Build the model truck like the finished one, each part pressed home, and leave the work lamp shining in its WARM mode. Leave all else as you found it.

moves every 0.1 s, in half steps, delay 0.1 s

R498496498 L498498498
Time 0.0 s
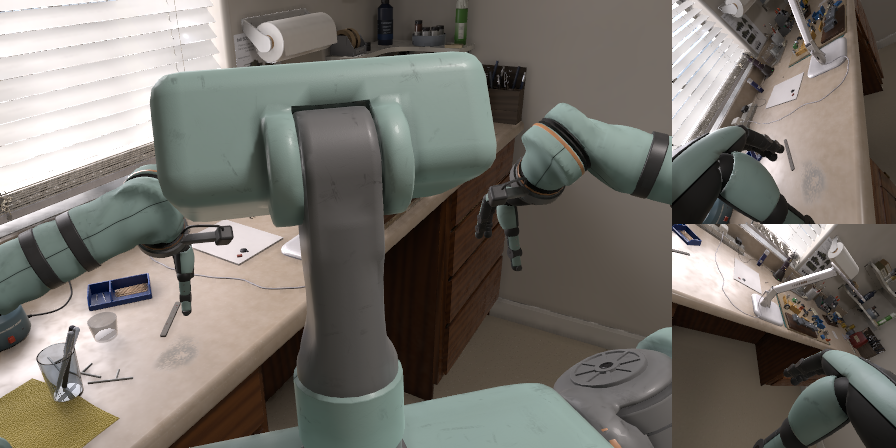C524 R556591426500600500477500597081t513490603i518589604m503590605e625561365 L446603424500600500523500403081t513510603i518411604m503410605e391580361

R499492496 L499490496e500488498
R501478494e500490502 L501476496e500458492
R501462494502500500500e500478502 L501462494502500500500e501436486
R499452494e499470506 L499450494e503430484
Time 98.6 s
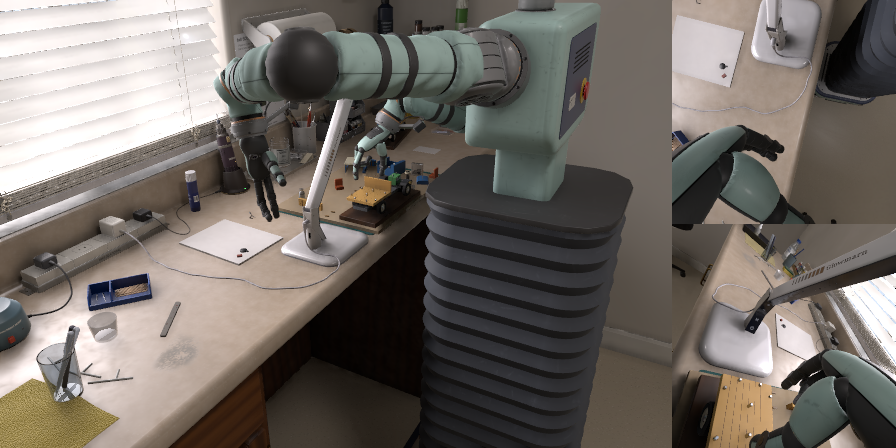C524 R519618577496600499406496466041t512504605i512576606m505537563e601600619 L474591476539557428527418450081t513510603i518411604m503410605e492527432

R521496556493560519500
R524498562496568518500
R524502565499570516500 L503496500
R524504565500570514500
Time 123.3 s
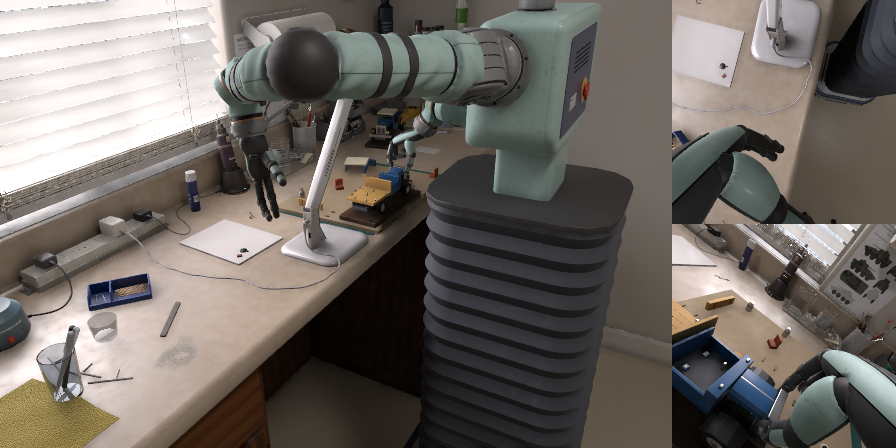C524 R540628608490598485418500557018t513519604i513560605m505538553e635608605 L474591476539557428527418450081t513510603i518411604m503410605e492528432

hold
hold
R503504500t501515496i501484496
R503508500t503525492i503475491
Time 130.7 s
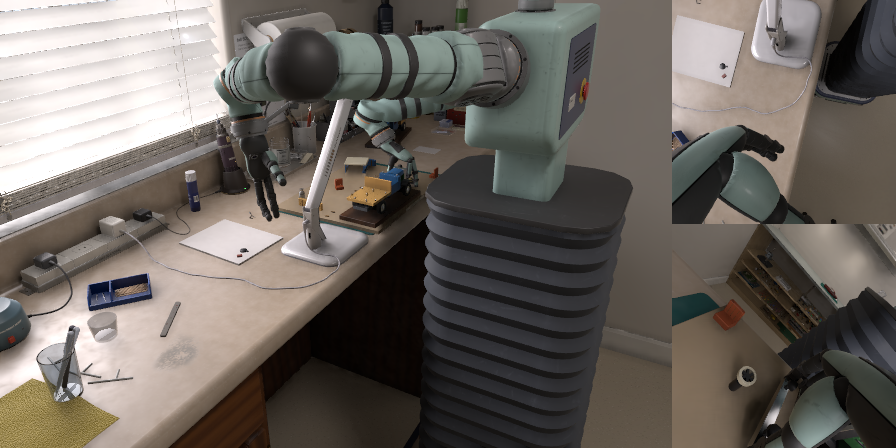C524 R544641622500600499580499440049t513498605i513582606m505536557e593581636 L474591476539557428527418450081t513510603i518411604m503410605e492528432

R506470506494564497500
R507468507494570497500m500500498
R509468508496572499500
R509470508497572500500e565502507
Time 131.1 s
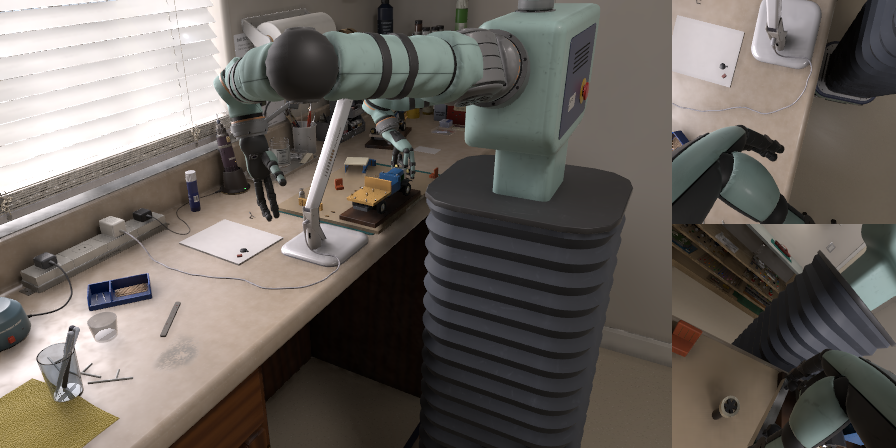C524 R544634623501600496545496411049t513498605i513582606m505536555e601578640 L474591476539557428527418450081t513510603i518411604m503410605e492528432

R507470507497572500500m500501499
R507472507499574499500
R507474504499572499500
R507476504500572500500
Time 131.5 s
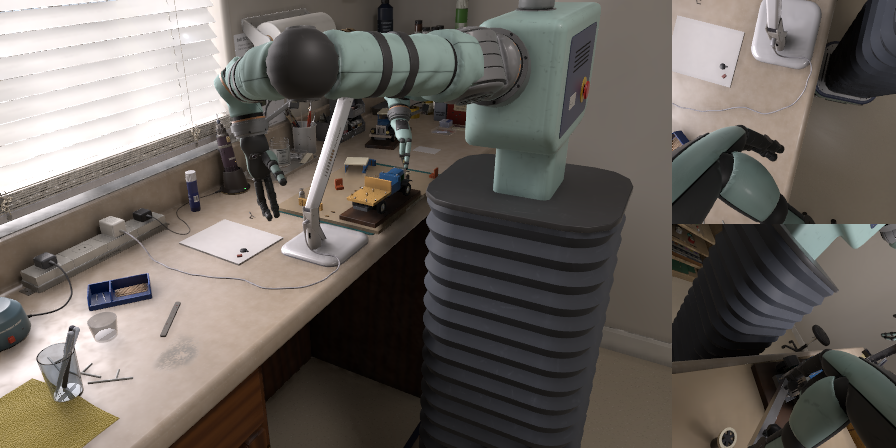C524 R546628625499600495489495401049t512498605i513582606m505537553e617577642 L475591476539557428527418450081t513510603i518411604m503410605e492527432

R507478504501572499500
R506480503501572499500
R503482500501572499500
R503484497500572497500e548494491
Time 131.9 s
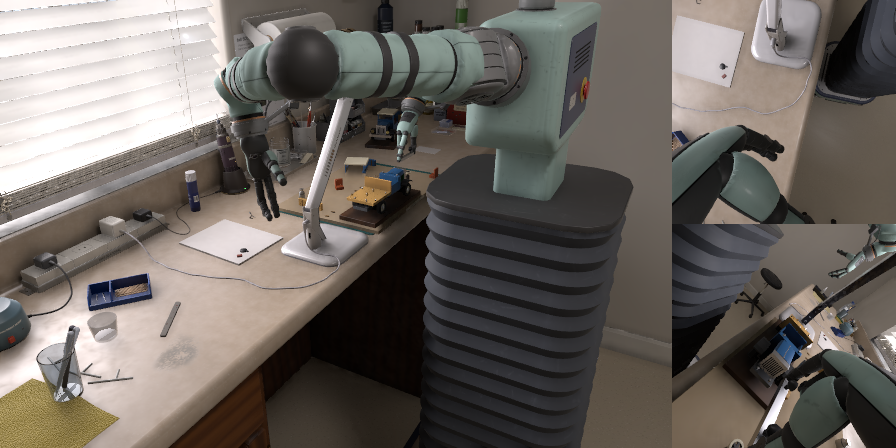C524 R547623626498600497433497426050t512498605i513582606m505537553e635574641 L475591477539557428527418450081t513510603i518411604m503410605e492527432

R500488492500572497500e538500489
R501494487501572496500e529504490
R500498483501572496500e518520484
R495502479500572497500e505540474
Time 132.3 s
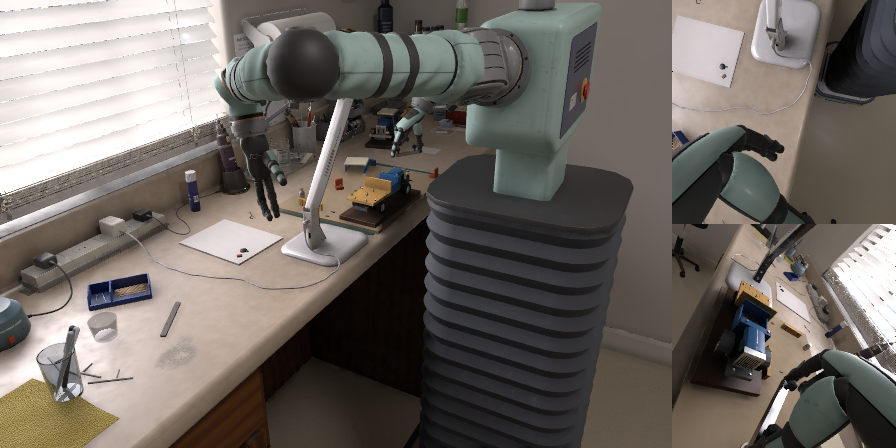C524 R547621624500600499404500472050t512498605i513582606m505537553e641576639 L475591477539557428527418450081t513510603i518411604m503410605e492528432

R494510475500574497500e492560465
R492516470501574499500e479576452
R491522463501570499500
R489524459503564500500
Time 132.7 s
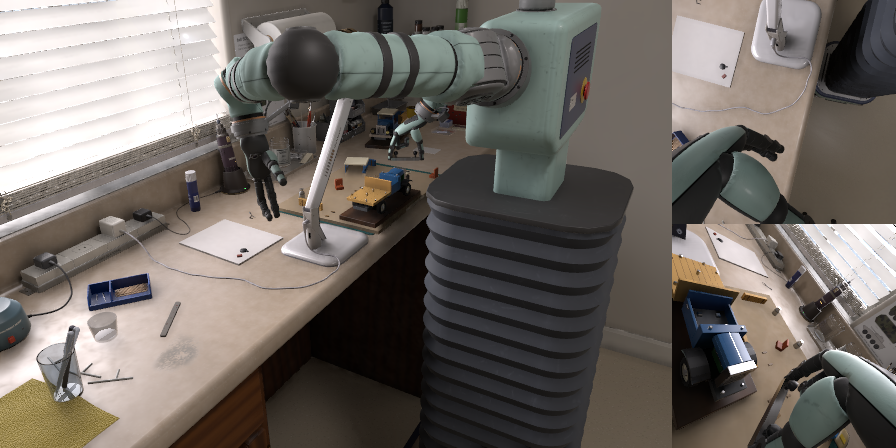C524 R545624619501600498402501521050t512498605i513582606m505537553e639587632 L475591477539557428527418450081t513510603i518411604m503410605e492528432

R491524466504548501500
R495520479503530500500
R500512489501514499500
hold
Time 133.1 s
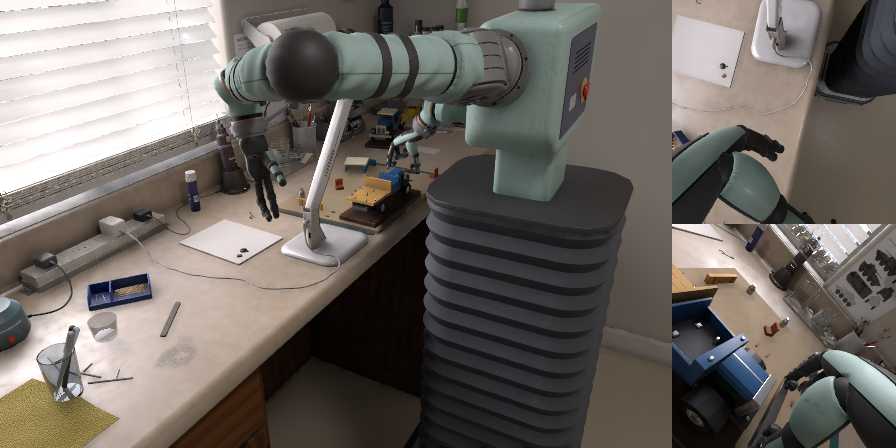C524 R543630612500600500417501556050t512498605i513582606m505537553e633602618 L474591476539557428527418450081t513510603i518411604m503410605e492528432

hold
hold
R503502497
R500506494
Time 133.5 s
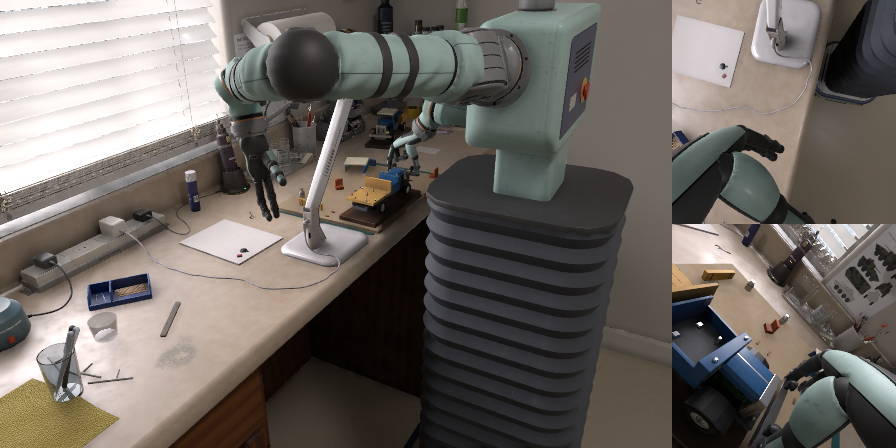C524 R543630612501600500417501556050t512498605i513582606m505537553e633602618 L474591477539557428527418450081t513510603i518411604m503410605e492528432

R500504494
R500502494
R500502494
R500502497
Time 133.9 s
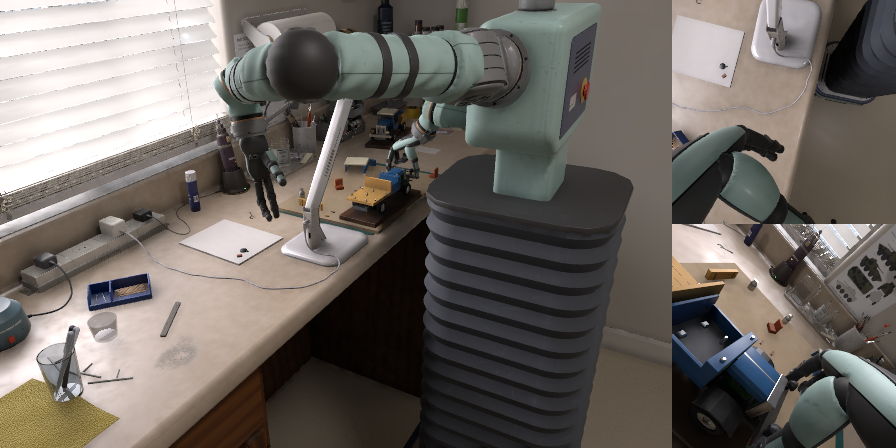C524 R542632611501600500417501556050t512498605i513582606m505537553e632602617 L474591476539557428527418450081t513510603i518411604m503410605e492528432

R501504499t502512501
R503504500
R503504500
R503504500
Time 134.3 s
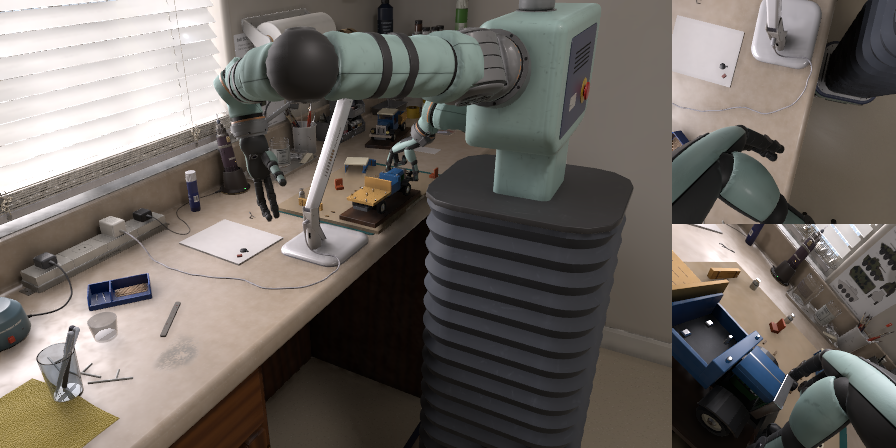C524 R542633610501600500417501556049t513498605i513582606m505537553e632603617 L474591476539557428527418450081t513510603i518411604m503410605e492528432

Rt500511501
hold
hold
R503502500t499519501i500482502
R503506500t500528500i501472501
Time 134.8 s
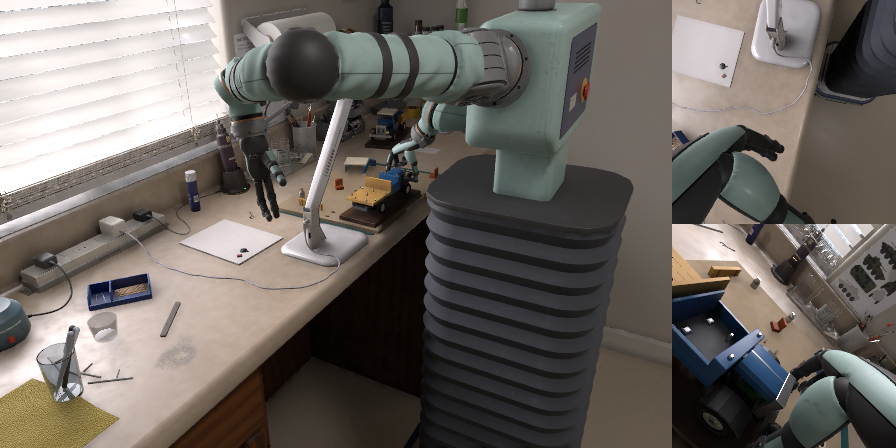C524 R542634610501600500417501556049t514498605i513582606m505537553e632603617 L474591476539557428527418450081t513510603i518411604m503410605e492528432

R503508500t500529499
R503510500i502471500
hold
hold
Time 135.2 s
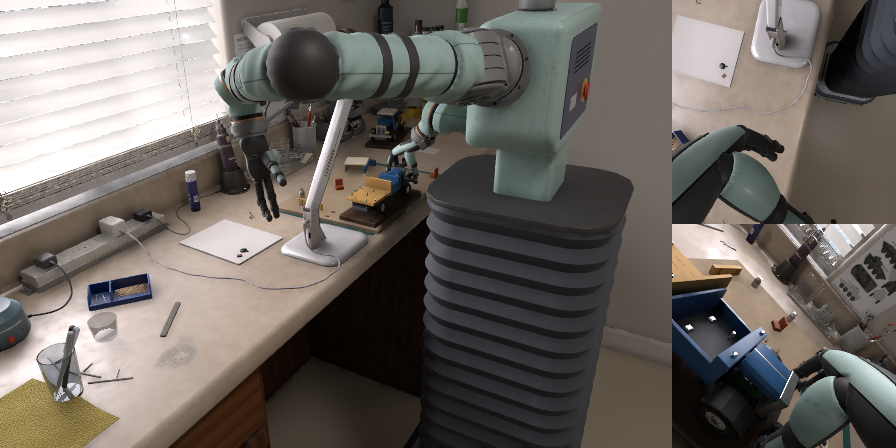C524 R542635610501600500417500556048t513499605i512582606m505537553e633603617 L475591476539557428527418450081t513510603i518411604m503410605e492528432

R501502501
R503498500
R503498500
Rt501522500i501478501
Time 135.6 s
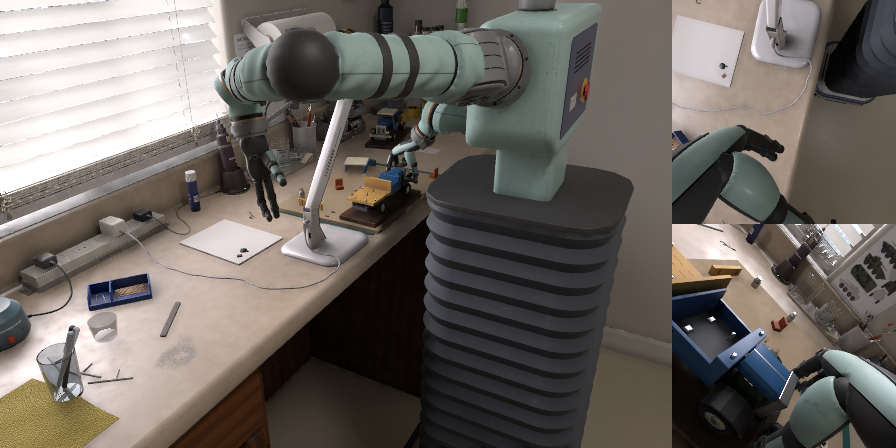C524 R542634610501600500417501556048t513499605i513582606m505537553e632603617 L474591476539557428527418450081t513510603i518411604m503410605e492528432

Rt500507501i500493501
Rt500499500i500501500
Rt500499500i500501500
Rt500498500i500501500
Rt500498500i500501500
Rt500498500
Ri500501500
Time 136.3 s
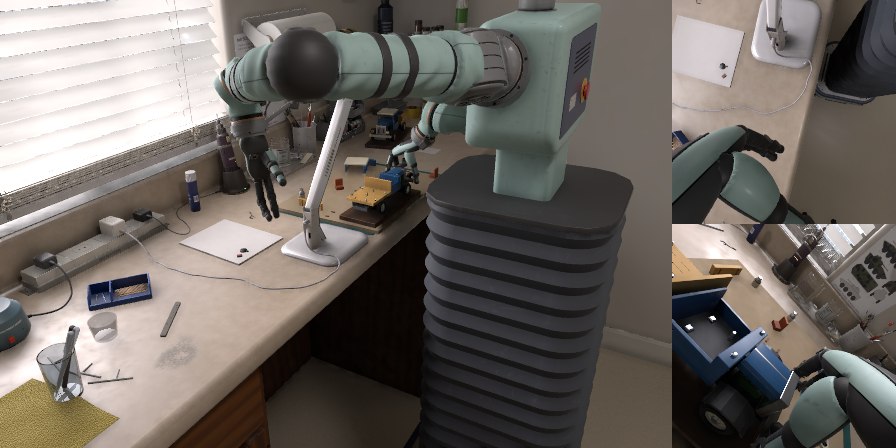C524 R542635610501600500417501556054t513495605i512586605m505537553e632603617 L474591476539557428527418450081t513510603i518411604m503410605e492528432

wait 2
R503494500
R501480501500498500500i500499500
R503468503500492500500
R509468514503476500500t500499500m500499503
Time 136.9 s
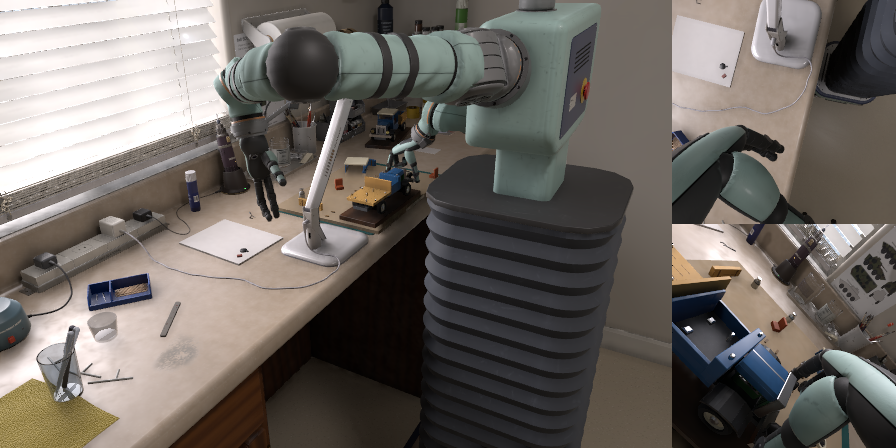C524 R542632610501600500416501555055t513494605i512586605m505537553e632602618 L474591476539557428527418450081t513510603i518411604m503410605e492528432

R516470529504458499500m500500505
R526478539506444497500t500499500m500500505
R533484543506436497500t500503500i500495501m500500507
R543488544507432498500t500509500i500489501
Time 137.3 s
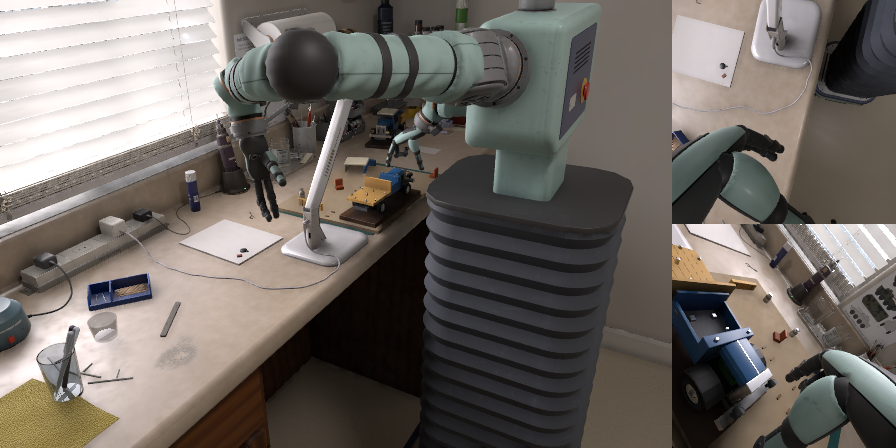C524 R546627617502600504403501523056t513493604i512585605m505537558e640585632 L474591476539557428527418450081t513510603i518411604m503410605e492528432

R550492543510432501500t500511500i500486501
R555496538510432504500t500510500i500489500
R557504536509432503500t500510500i500490500
R556510537509432503500t500511500i500491500
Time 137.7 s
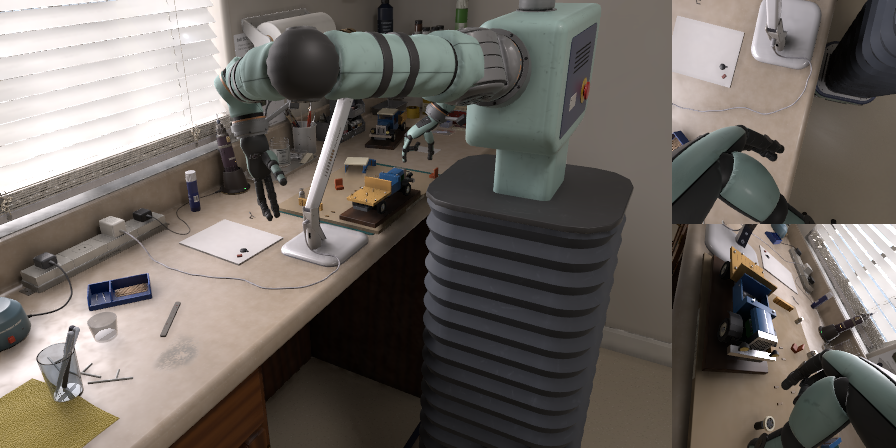C524 R557626626497599512404500471036t513505605i512571606m505537562e650561641 L475591477539557428527418450081t513510603i518411604m503410605e492527432

R555516539507434504500t500510500i500496500
R547522537506436506500t500498500i500498500
R539526532504440504500t500505499i501490498m500500499
R526524519503454503500t500501500i500498500m499500500
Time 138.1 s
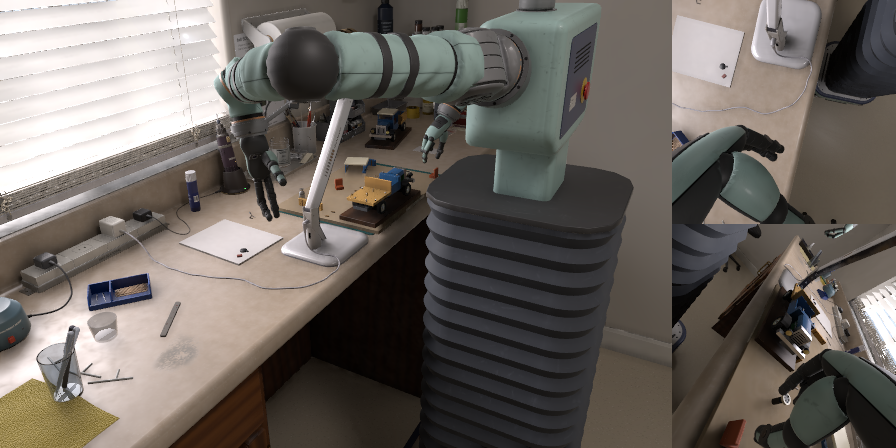C524 R567631635487598513429500429026t513512605i512564606m505537562e652555642 L474591477539557428527418450081t513510603i518411604m503410605e492528432

R513522507501472501500t500505499i500495499m500500499
R506512503500486500500t500501500i500503500m500500501
Ri500502500
hold
